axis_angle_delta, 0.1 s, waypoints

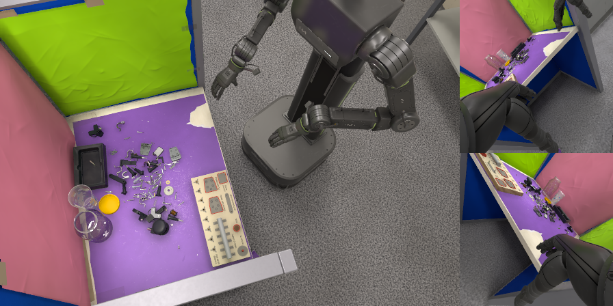R 330 -190 73, 0 0 -100, 100 0 0, 81, tips 13 -10 103, 18 89 104, 3 90 105, -11 90 102, -24 88 86. L 291 111 74, 0 0 -100, -87 50 0, 81, tips 13 10 103, 18 -89 104, 3 -90 105, -11 -90 102, -24 -88 86. Base. Camera 855 391 1385, -26 -26 -93, -77 63 4

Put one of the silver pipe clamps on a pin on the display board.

right position: 0.1 0.0 0.0; rotation: -0.32 -0.61 0.72 0.8; thumb: 0.0 0.0 0.0; index: 0.0 0.0 0.0; middle: 0.0 0.0 0.0; ring: 0.0 0.0 0.0; little: 0.0 0.0 0.0
left position: 0.0 -0.1 0.0; rotation: -0.29 0.58 -0.76 0.3
base: 6.5 2.6 -0.3
